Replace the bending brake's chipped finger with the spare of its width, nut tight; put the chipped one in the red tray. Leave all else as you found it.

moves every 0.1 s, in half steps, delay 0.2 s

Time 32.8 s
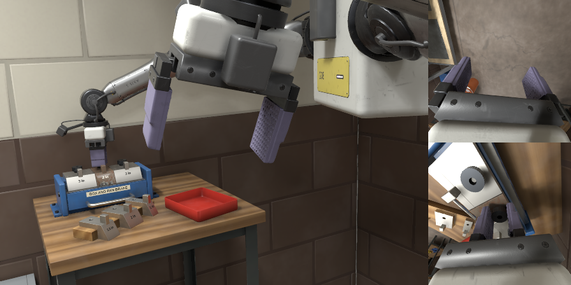C512 R413572540500600500476500597027e487497559 L496524339471594516592523531094e579512303

R502500501500388500500
R501500502500388500500
R501500502500388500500e498498499
R501500502500388500500
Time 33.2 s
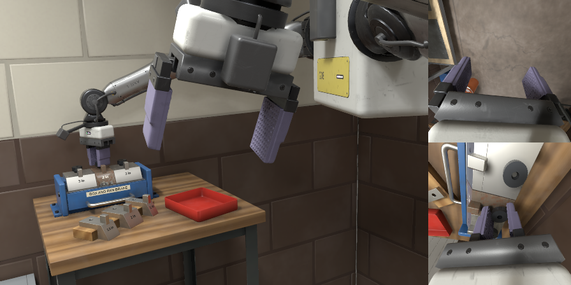C512 R413572539500600500414500551027e488498559 L496524339471594516592523531094e579512303

R501500502500388500500
R501500502500388500500
R501500502502390501500
R501500502502388501500
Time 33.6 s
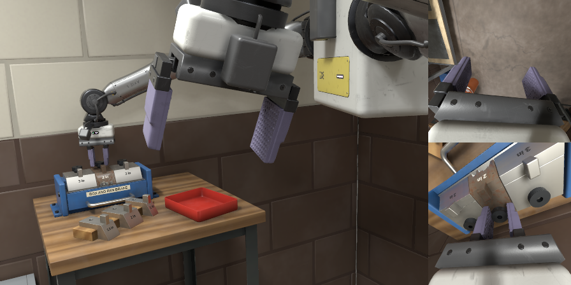C512 R413572539500600499403500474027e488498559 L496524339471594516592523531094e579512303

R501500502500388500500
R501500502500388500500
R501500502500394500510
R499500502500416500505
